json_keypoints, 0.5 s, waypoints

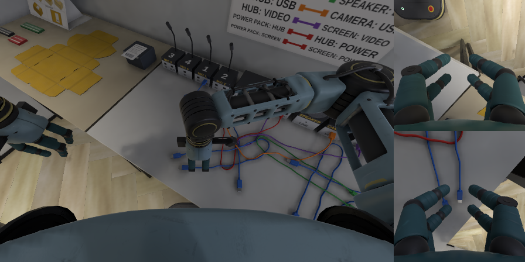R 286 -3 112, 0 0 -100, -100 1 0, 27, tips 19 -21 131, 19 21 131, -19 21 131, -19 -21 131. L 287 369 191, 0 0 -100, 0 100 0, 27, tips 18 22 131, 19 -21 131, -19 -21 131, -19 21 131. Base. Head 0 60. Camera 118 3 568, 50 0 -87, 0 -100 0
{"right": {"points": [286.6, -3.0, 231.6, 309.6, -3.5, 111.5, 262.9, -3.2, 111.6], "thumb": [18.9, -21.5, 131.4], "index": [18.6, 21.5, 131.0], "middle": [-18.6, 21.4, 130.9], "ring": [-18.6, -21.0, 131.1]}, "left": {"points": [286.9, 369.4, 310.9, 286.7, 392.5, 190.8, 286.7, 345.8, 190.9], "thumb": [18.3, 21.8, 131.3], "index": [18.6, -21.1, 130.8], "middle": [-18.6, -21.4, 130.8], "ring": [-18.6, 21.5, 130.7]}, "base": [0.0, 0.0, 0.000], "head": [-0.001, 1.049]}

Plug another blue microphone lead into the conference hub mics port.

{"right": {"points": [287.2, -3.6, 231.4, 310.4, -4.0, 111.3, 263.3, -3.7, 111.4], "thumb": [18.9, -21.6, 131.7], "index": [18.6, 22.0, 131.4], "middle": [-18.6, 21.2, 131.5], "ring": [-18.6, -21.2, 131.4]}, "left": {"points": [287.5, 369.0, 310.8, 287.3, 392.2, 190.8, 287.3, 345.5, 190.9], "thumb": [18.3, 21.9, 131.3], "index": [18.6, -21.4, 130.8], "middle": [-18.6, -21.8, 130.7], "ring": [-18.6, 21.7, 130.8]}, "base": [0.7, 11.2, 0.070], "head": [-0.001, 1.047]}
